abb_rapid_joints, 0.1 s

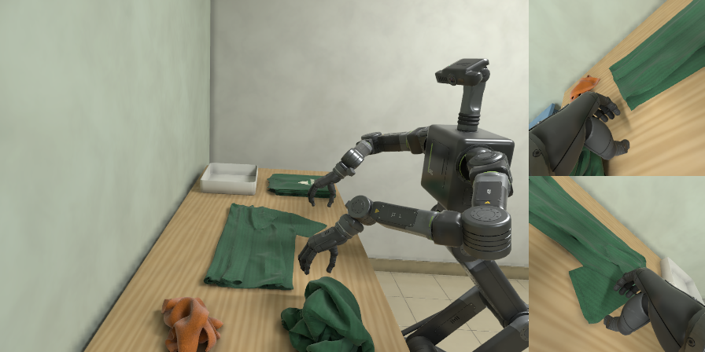R joints 65 59 -79 127 35 -74 72, 433 -209 103, 3 0 -100, 100 0 3, 50, tips 15 15 125, 21 80 125, 4 80 126, -13 80 122, -28 81 110. L joints 66 66 -78 112 44 -58 57, 489 299 92, 2 0 -100, -100 0 -2, 50, tips 15 -14 124, 21 -79 125, 4 -79 125, -13 -80 122, -27 -82 110. Torso joints 311. Base. Camera 625 1339 678, 3 -96 -29, -100 -5 5
T_ROB_R: MoveAbsJ [64.8,59.1,-79.1,126.6,35.4,-74.2,72.2], vmax, fine, tool0;
T_ROB_R: g_MoveTo 50.0;
T_ROB_R: Set_thumb [14.9,14.6,124.5];
T_ROB_R: Set_index [21.3,79.5,125.4];
T_ROB_R: Set_middle [4.2,79.5,125.6];
T_ROB_R: Set_ring [-13.0,80.1,121.5];
T_ROB_R: Set_little [-27.7,81.3,109.5];
T_ROB_L: MoveAbsJ [65.6,65.9,-78.2,111.7,44.1,-58.0,57.0], vmax, fine, tool0;
T_ROB_L: g_MoveTo 49.7;
T_ROB_L: Set_thumb [14.6,-14.5,124.3];
T_ROB_L: Set_index [20.9,-78.9,125.3];
T_ROB_L: Set_middle [3.8,-79.5,125.3];
T_ROB_L: Set_ring [-12.8,-80.0,121.7];
T_ROB_L: Set_little [-27.5,-82.0,109.7];
Set_torso [311.2];
Set_base [0.0,0.0,0.0];

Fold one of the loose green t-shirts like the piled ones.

T_ROB_R: MoveAbsJ [63.8,58.6,-79.4,125.7,34.3,-73.3,72.3], vmax, fine, tool0;
T_ROB_R: Set_thumb [15.0,14.4,124.5];
T_ROB_R: Set_ring [-13.0,80.3,121.5];
T_ROB_R: Set_little [-27.6,81.5,109.5];
T_ROB_L: MoveAbsJ [64.9,63.5,-78.4,109.6,42.8,-57.8,57.6], vmax, fine, tool0;
T_ROB_L: g_MoveTo 48.8;
T_ROB_L: Set_thumb [14.6,-15.5,124.3];
T_ROB_L: Set_index [20.9,-77.9,125.3];
T_ROB_L: Set_middle [3.8,-79.0,125.2];
T_ROB_L: Set_ring [-12.8,-79.0,121.7];
T_ROB_L: Set_little [-27.5,-81.1,108.7];
Set_base [0.1,0.0,0.0];
